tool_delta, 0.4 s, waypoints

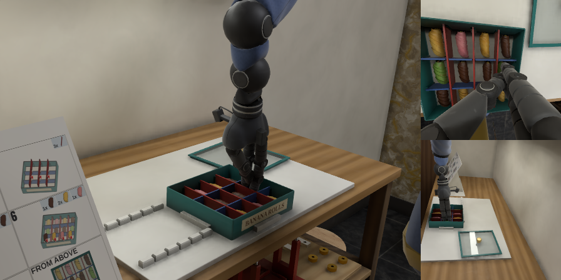R 94 470 1033, 3 98 22, 70 -17 69, 0, tips 0 28 173, 15 32 192, -15 26 190. Base. Camera 533, 2 34 94, 100 -5 0

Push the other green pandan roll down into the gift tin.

R500502498t500518488i500488499m500489499 B500500500
